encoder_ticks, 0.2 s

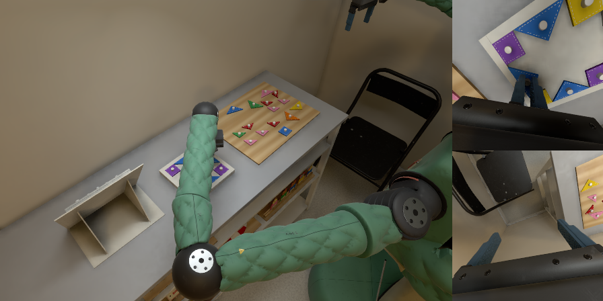R joints 120 55 -92 103 -68 108 -129, 698 -324 307, 0 0 -100, 0 100 0, 110. L joints 120 75 -117 116 98 -89 7, 644 475 43, -1 0 -100, 53 85 -1, 11. Torso joints 456. Camera 5 847 912, 54 -38 -75, -58 -81 -1
3411,2678,1004,3218,1273,3275,576,110,3418,2904,719,3365,3162,1032,2122,11,456

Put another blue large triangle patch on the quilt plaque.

3411,2678,1003,3218,1273,3275,576,110,3418,2903,719,3365,3163,1032,2124,9,456
